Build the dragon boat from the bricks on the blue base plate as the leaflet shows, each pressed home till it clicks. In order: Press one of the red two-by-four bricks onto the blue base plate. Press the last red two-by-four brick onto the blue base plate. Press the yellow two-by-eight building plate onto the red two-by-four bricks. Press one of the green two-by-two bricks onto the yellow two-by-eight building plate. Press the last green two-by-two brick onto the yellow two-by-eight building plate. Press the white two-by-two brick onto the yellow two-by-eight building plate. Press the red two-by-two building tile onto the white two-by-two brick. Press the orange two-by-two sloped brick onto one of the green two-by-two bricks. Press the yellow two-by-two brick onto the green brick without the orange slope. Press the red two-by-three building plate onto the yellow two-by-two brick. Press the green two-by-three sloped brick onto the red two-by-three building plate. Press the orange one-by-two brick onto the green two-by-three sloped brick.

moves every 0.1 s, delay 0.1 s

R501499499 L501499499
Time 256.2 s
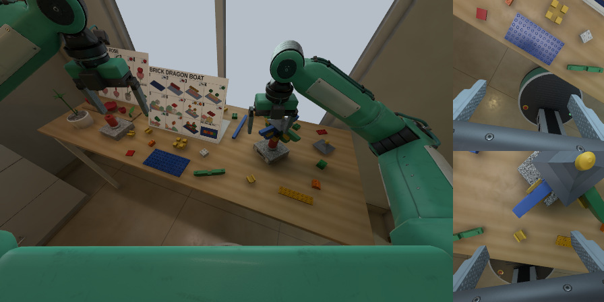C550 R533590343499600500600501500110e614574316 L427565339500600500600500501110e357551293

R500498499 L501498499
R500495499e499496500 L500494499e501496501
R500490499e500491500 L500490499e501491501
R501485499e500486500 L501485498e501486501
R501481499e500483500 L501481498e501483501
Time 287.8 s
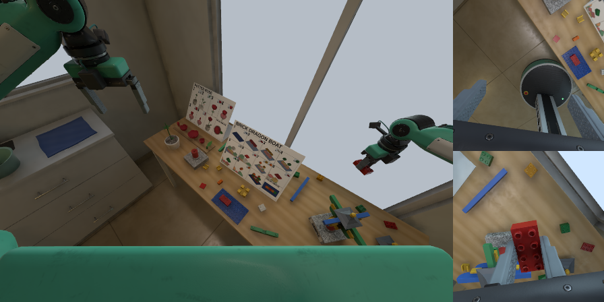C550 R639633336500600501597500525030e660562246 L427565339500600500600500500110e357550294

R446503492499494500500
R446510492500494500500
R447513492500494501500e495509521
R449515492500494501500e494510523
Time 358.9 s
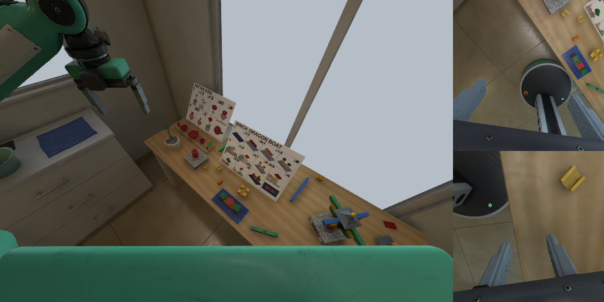C550 R583686238500600500563500578048e658580245 L427565339500600500600500500110e357551294

R554499486500499500500
R555499493500498500500
R556500501
R556500506
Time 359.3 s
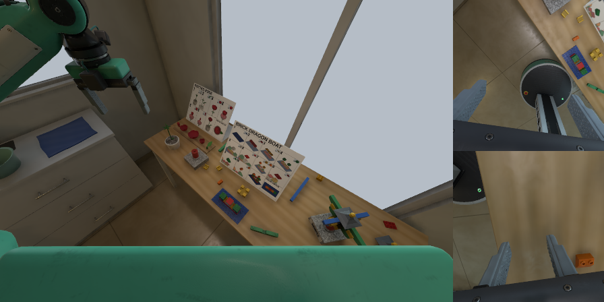C550 R607686233500600500561500579048e662558231 L427565339500600500600500500110e357551294

R556500508500499500500
R554501509
R552506510500499500500
R546510509
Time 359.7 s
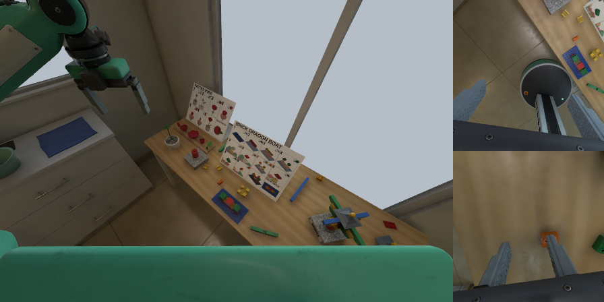C550 R630687237500600500560500580048e660545224 L427565339500600500600500500110e357551294

R528515505
R510516502500500499500
R501511500
R499503499
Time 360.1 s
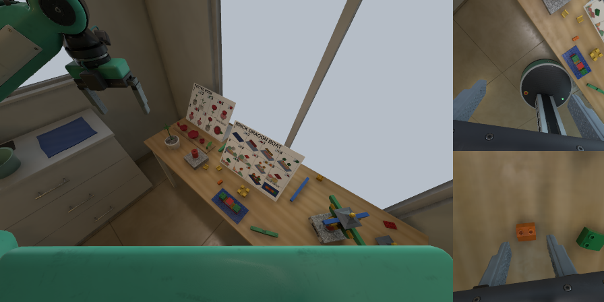C550 R640694239500600500560500580048e661547226 L427565339500600500600500500110e357551294

hold
hold
hold
hold
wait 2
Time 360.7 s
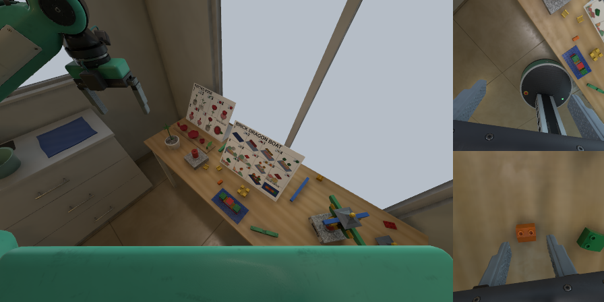C550 R640694239500600500560500580048e661549227 L427565339500600500600500501110e357551294

R498500499
hold
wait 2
R500505497500502500500
R501512495500504500500
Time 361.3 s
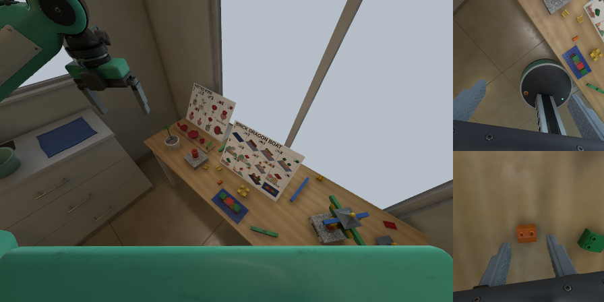C550 R640694239500600500560500580048e661549227 L427565339500600500600500500110e357551294

R501520496500505500500
R500524497500505500500
R499521497500504500500
R500515498
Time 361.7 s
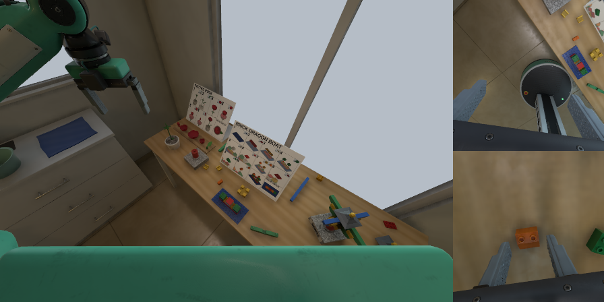C550 R640703238500600500565500576048e661558231 L427565339500600500600500500110e357551294

R500509499
R499504499
R499501499
hold
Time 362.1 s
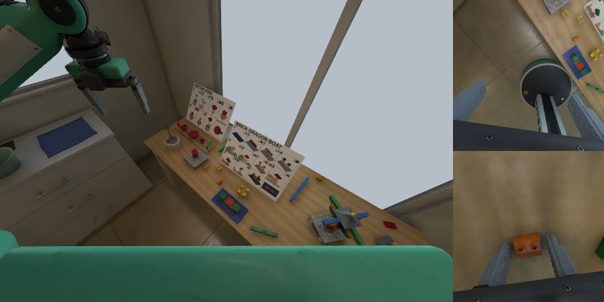C550 R640707238500600500566500575048e661561232 L427565339500600500600500500110e357551294

R500500499
R500500499500500500460
R499500499500500500460
R499499499500500500467
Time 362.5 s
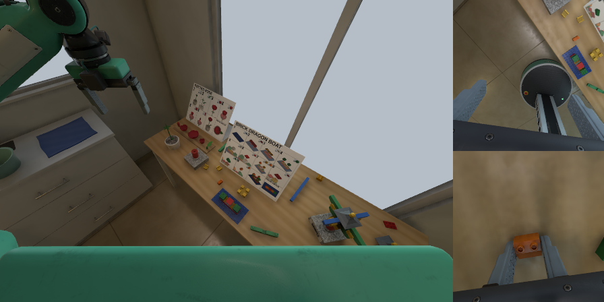C550 R640707238500600500566500575031e661561233 L427565339500600500600500501110e357551294

hold
hold
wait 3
R499490499
R499479499
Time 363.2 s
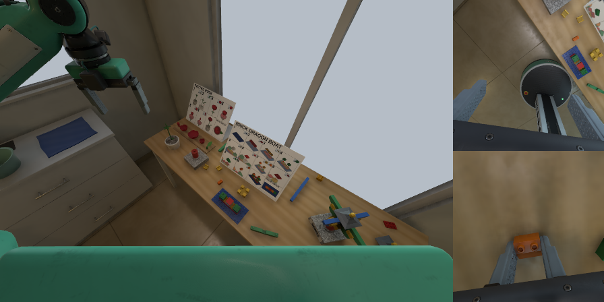C550 R640707238500600499566501575031e661561233 L427565339500600500600500500110e357551294

R498465498
R493456497
R479457496e496464480
R463466494e496479482
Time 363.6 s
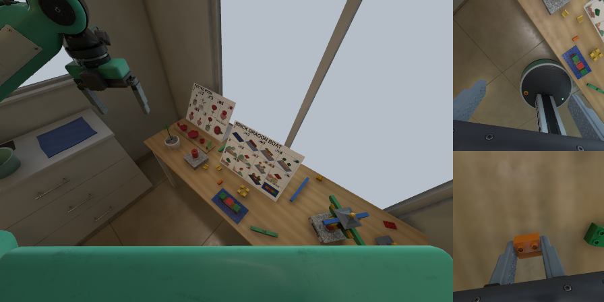C550 R639694238500600500566500575031e661549227 L427565339500600500600500500110e357551294

R451480493
R446492492
R444498492
R444499493501501500500
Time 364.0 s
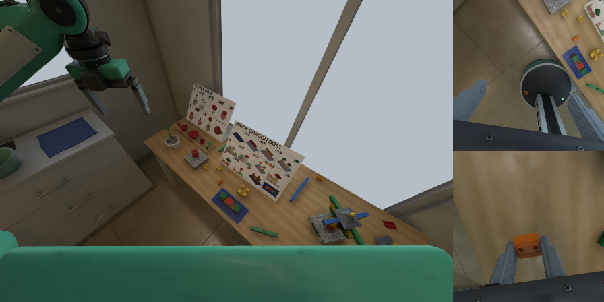C550 R621685235500600500566500575031e661546223 L427566339500600500600500500110e357551294

R444499496
R443500501
R445500507
R447499514
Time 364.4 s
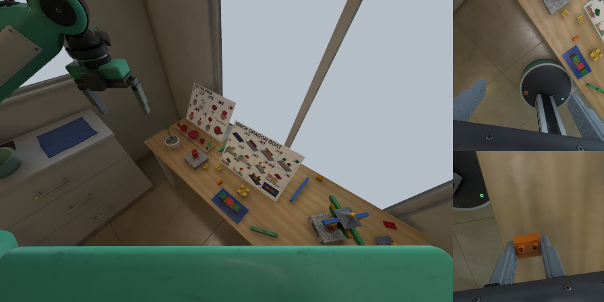C550 R597684234500600500567499575031e661562233 L427566339500600500600500500110e357551294

R449499520
R450499526e482552543
R454499530e479546545
R456499535
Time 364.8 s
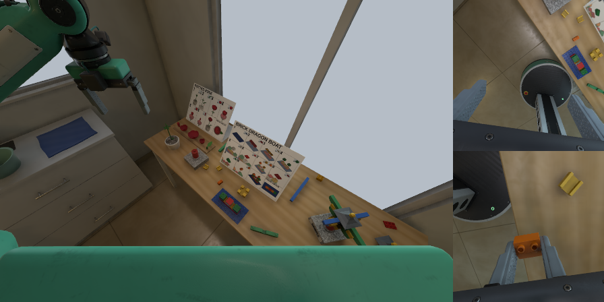C550 R575684243500600500567500575031e657584249 L427566339500600500600500501110e357551294

R460499538
R462499539
R463500540500501501500
R463499541e468517542
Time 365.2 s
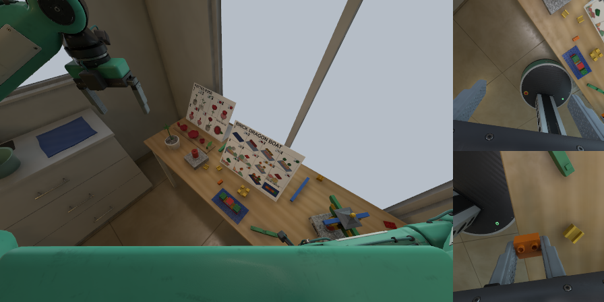C550 R558683259501600500567500575031e646599267 L427565339500600500600500501110e357551294

R463499541
R463499541
R463499541
R463499541
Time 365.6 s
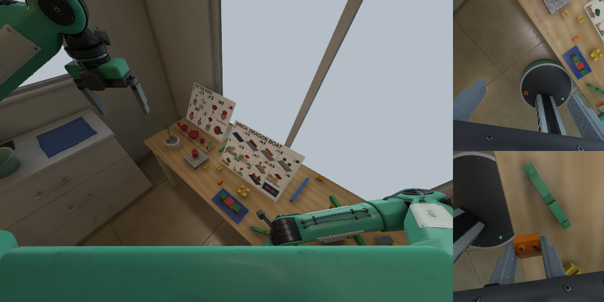C550 R540683279500600500567500574031e629608287 L427566339500600500600500501110e357551293

R464499541
R463499540e464504531
R463499541
R463498541
